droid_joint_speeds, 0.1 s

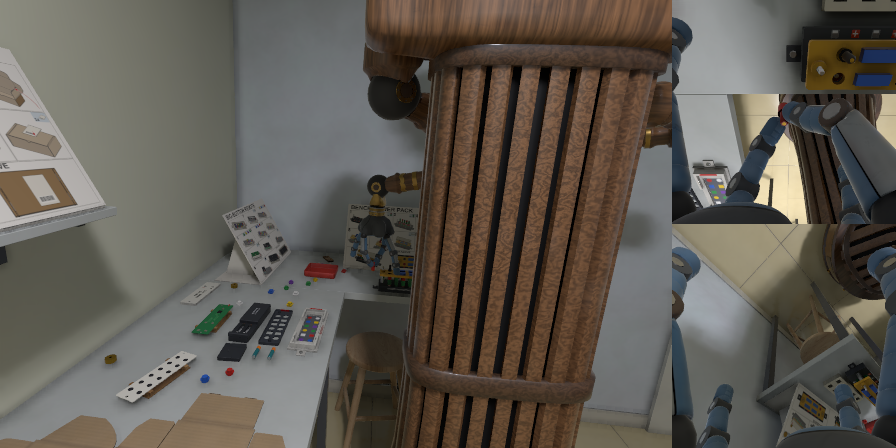R joints 82 88 -106 140 76 -81 -30, 428 -350 287, 0 0 -100, 0 100 0, 195, tips 0 -110 179, 109 0 179, 0 109 179, -109 0 179. L joints -65 73 124 130 -54 -77 58, 430 247 118, 0 0 -100, 68 -73 0, 4, tips 0 11 179, 115 0 177, 0 -12 179, -115 0 177. Torso joints 492. Base. Camera -856 294 553, 97 7 -23, 9 -100 4

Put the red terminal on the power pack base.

[0.00, 0.01, 0.02, 0.01, 0.02, -0.01, 0.01, 0.00, 0.000, 0.000, 0.000, 0.000, 0.000, 0.000, 0.000, 0.000, 0.000, 0.000, 0.000, 0.000, -0.22, 0.19, -0.03, -0.15, -0.18, 0.21, 0.40, 1.00, 0.000, 0.000, 0.000, 0.000, 0.000, 0.000, 0.000, 0.000, 0.000, 0.000, 0.000, 0.000, -0.010, 0.000, 0.000, 0.00]
